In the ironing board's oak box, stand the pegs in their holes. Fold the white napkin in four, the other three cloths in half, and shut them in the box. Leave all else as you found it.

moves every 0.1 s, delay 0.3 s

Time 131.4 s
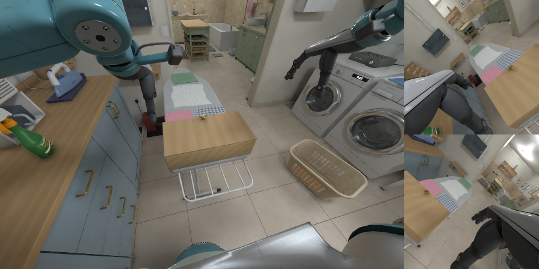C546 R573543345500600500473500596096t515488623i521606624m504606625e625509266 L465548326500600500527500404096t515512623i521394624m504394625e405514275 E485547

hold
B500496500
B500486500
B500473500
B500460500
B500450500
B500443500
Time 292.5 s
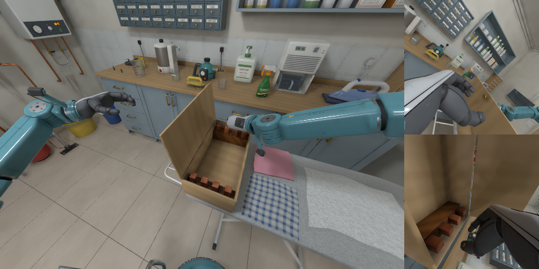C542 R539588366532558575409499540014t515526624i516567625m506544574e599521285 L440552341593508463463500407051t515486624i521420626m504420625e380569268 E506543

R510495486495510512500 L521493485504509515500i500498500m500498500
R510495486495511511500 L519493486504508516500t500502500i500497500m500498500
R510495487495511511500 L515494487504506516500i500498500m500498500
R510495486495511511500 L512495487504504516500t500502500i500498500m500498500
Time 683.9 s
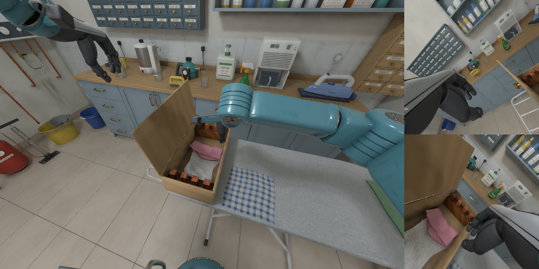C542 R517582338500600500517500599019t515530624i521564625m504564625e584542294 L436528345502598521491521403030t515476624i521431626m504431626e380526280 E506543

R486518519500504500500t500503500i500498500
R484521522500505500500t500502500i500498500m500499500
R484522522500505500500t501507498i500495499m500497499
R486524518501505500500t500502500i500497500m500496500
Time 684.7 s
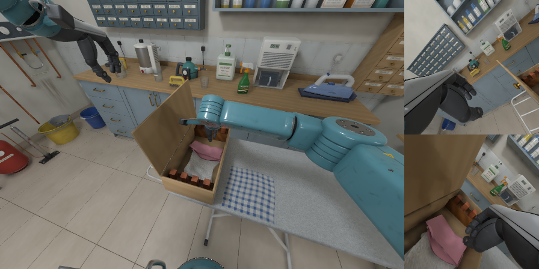C542 R507598351500600499527501596006t516537623i521558625m504559625e568549297 L436528345502598521491521403030t515476624i521431626m504431626e381526280 E506543

R495527503500501501500t501500500i500499500m500499500
R497523502500501501500t501506498i500495499m500497499
R499518501t499496502i500503502m500500501
R500515500t500502500i500499500m500499500
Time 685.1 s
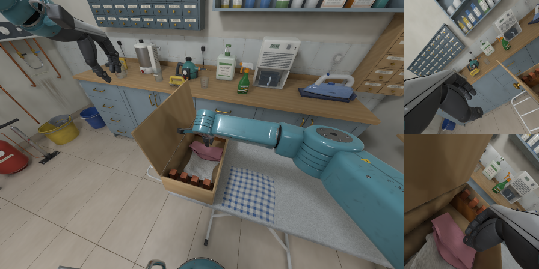C542 R505610353500600500529500596000t516541622i521554624m504557624e563554296 L436528345502598521491521403030t515476624i521431626m504431626e381526280 E506543

R500513500t499496502i500503501m500501501
R500509500
R501506500
R500504500
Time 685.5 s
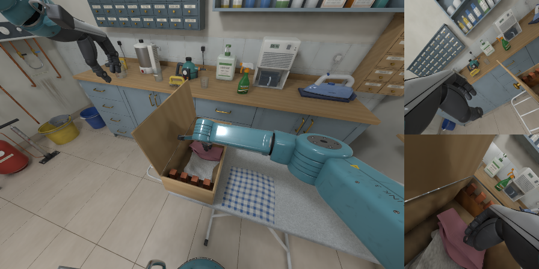C542 R505616353499600500530500595001t516540623i521555625m504556625e562558295 L436528345502598521491521403030t515476624i521431626m504431626e380526280 E506543

R500503500t500499500
Rm500501500
R500502500i500501500
Rt500499500
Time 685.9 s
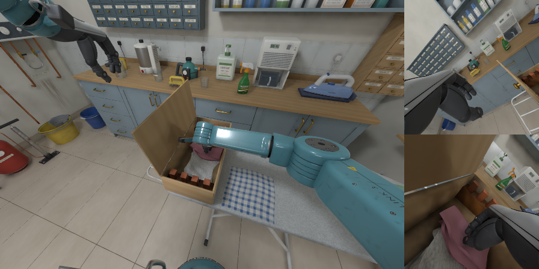C542 R505618353499600500530500595004t515537625i521557625m504557625e562559295 L436528345502598521491521403030t515476624i521431626m504431626e380526280 E506543

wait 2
R500502501i500501500
R500502502t499499500
R500501504
R501501506m500502501
R501501507i500502501
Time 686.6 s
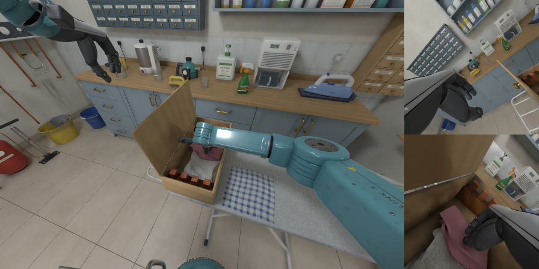C542 R505619354499600500530500595005t515536624i521557625m504557625e562559295 L436528345502598521491521403030t515476624i521431626m504431626e380526280 E506543

R501501507
R501501507
R501501507t501500500
R501501507
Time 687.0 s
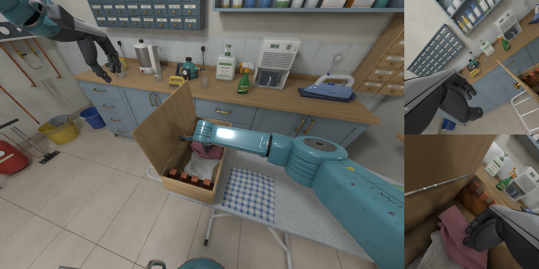C542 R505619356499600500530500595006t514536624i521557625m504557625e561559295 L436528345502598521491521403030t515476624i521431626m504431626e380526280 E506543

R501501507
R501501507
R501501507
R501501507i500502500
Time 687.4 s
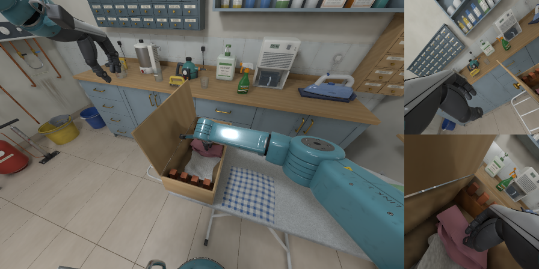C542 R505619359500600500530500595006t515536624i521557625m504557625e559559295 L436528345502598521491521403030t515476624i521431626m504431626e380526280 E506543

R501501507
R501501507
R501500506
R501498504
